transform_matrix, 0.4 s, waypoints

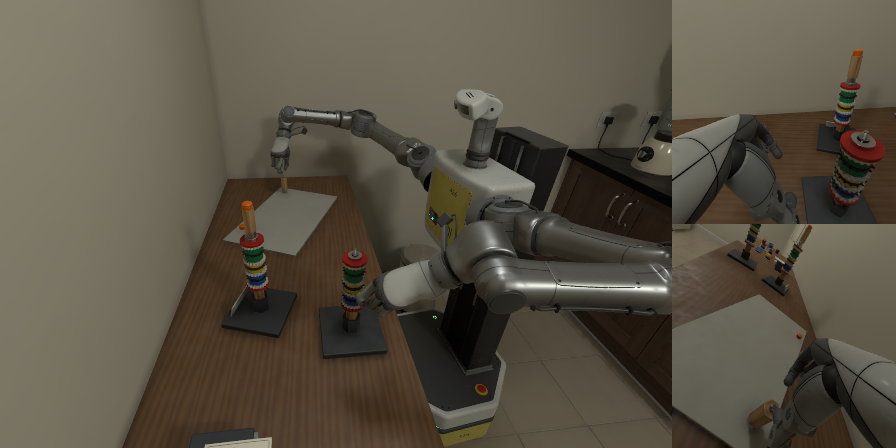R 581 -599 118, 0 0 -100, 49 87 0, 20, tips 16 26 123, 17 76 123, 7 47 80, -11 43 71. L 479 371 231, 8 -49 -87, -99 -16 0, 32, tips 14 -17 123, 16 -84 124, 7 -47 80, -11 -43 71. Base. Camera 690 834 710, -21 -83 -52, -97 23 2
right matrix: -0.870 0.492 -0.003 0.581 0.492 0.870 0.001 -0.599 0.004 0.000 -1.000 0.118; gripper: 0.020; thumb: 0.016 0.026 0.123; index: 0.017 0.076 0.123; middle: 0.007 0.047 0.080; ring: -0.011 0.043 0.071
left matrix: 0.137 -0.987 0.079 0.479 -0.857 -0.158 -0.490 0.371 0.497 -0.001 -0.868 0.231; gripper: 0.032; thumb: 0.014 -0.017 0.123; index: 0.016 -0.084 0.124; middle: 0.007 -0.047 0.080; ring: -0.011 -0.043 0.071
base: 0.000 0.000 0.000

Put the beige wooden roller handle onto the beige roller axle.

right matrix: -0.870 0.493 -0.005 0.580 0.493 0.870 0.005 -0.605 0.007 0.001 -1.000 0.107; gripper: 0.019; thumb: 0.015 0.026 0.123; ring: -0.011 0.044 0.070
left matrix: 0.137 -0.987 0.079 0.479 -0.856 -0.158 -0.492 0.371 0.498 0.000 -0.867 0.231; gripper: 0.031; middle: 0.007 -0.047 0.079
